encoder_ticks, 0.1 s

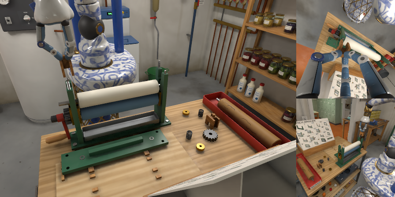R joints 56 6 36 104 2 73 -111, 412 -124 318, 0 9 -100, 0 100 9, 3, tips 0 -19 144, 5 0 146, -4 1 146. Torso joints 584. Base. Camera 987 -125 519, -77 34 -54, 39 92 2
2690,2112,2460,3232,2067,2881,790,3,0,-19,144,5,0,146,-4,1,146,584,0,0,2048

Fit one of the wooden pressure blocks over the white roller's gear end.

2737,2126,2506,3253,2050,2850,795,46,0,12,123,-35,-20,99,36,-21,99,584,0,0,2048
